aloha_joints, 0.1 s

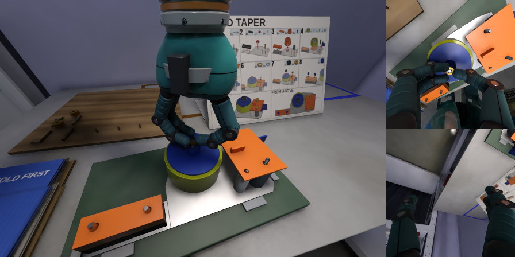R joints 96 86 -66 141 93 -91 8, 344 -250 275, 32 -12 -94, 35 94 0, 126, tips 0 -75 146, 12 74 147, -12 74 147. L joints 72 50 -68 127 -101 92 6, 315 108 101, -1 0 -100, 9 -100 0, 5, tips 0 12 129, 12 -10 130, -12 -10 131. Torso joints 488. Base. Head 28 40. Camera 183 40 255, 68 36 -64, 47 -88 0
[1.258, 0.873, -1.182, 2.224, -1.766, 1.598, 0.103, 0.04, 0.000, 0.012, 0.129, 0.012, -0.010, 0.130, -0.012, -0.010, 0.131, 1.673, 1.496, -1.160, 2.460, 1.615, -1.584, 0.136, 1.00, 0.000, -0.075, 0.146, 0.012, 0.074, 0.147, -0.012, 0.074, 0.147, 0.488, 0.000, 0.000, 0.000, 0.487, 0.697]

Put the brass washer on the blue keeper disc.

[1.249, 0.870, -1.190, 2.221, -1.781, 1.592, 0.101, 0.00, 0.000, 0.009, 0.128, 0.012, -0.008, 0.129, -0.012, -0.008, 0.130, 1.673, 1.496, -1.159, 2.460, 1.615, -1.584, 0.136, 1.00, 0.000, -0.075, 0.146, 0.012, 0.074, 0.147, -0.012, 0.074, 0.147, 0.488, 0.000, 0.000, 0.000, 0.487, 0.696]
